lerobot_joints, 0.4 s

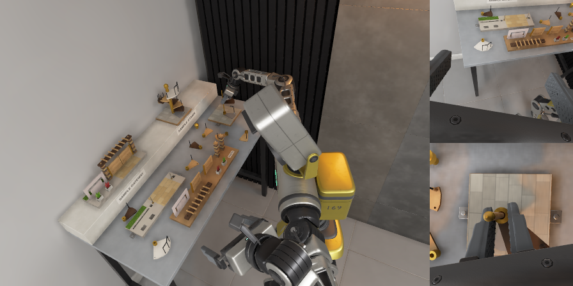R joints 70 96 -81 59 -66 55 -33, 354 -732 116, 50 -9 -86, -19 -98 0, 16. L joints 55 102 12 108 -39 92 -6, 250 313 510, 59 -56 -58, -72 -70 -6, 110. Torso joints 423. Base. Camera 171 659 1153, 14 -70 -70, -99 -7 -12
{"right_j1.pos": 69.9, "right_j2.pos": 96.5, "right_j3.pos": -80.8, "right_j4.pos": 58.7, "right_j5.pos": -66.0, "right_j6.pos": 55.5, "right_j7.pos": -33.5, "right_grip.pos": 15, "left_j1.pos": 55.4, "left_j2.pos": 102.5, "left_j3.pos": 12.0, "left_j4.pos": 108.3, "left_j5.pos": -39.2, "left_j6.pos": 91.9, "left_j7.pos": -6.3, "left_grip.pos": 100, "t1.pos": 423.0, "forward.pos": 0.0, "left.pos": 0.0, "turn_left.pos": 0.0}

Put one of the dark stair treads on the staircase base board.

{"right_j1.pos": 67.3, "right_j2.pos": 95.2, "right_j3.pos": -85.2, "right_j4.pos": 57.5, "right_j5.pos": -60.3, "right_j6.pos": 50.3, "right_j7.pos": -36.6, "right_grip.pos": 0, "left_j1.pos": 55.4, "left_j2.pos": 102.4, "left_j3.pos": 12.0, "left_j4.pos": 108.3, "left_j5.pos": -39.3, "left_j6.pos": 91.9, "left_j7.pos": -6.3, "left_grip.pos": 100, "t1.pos": 423.0, "forward.pos": -0.2, "left.pos": 0.0, "turn_left.pos": 0.0}
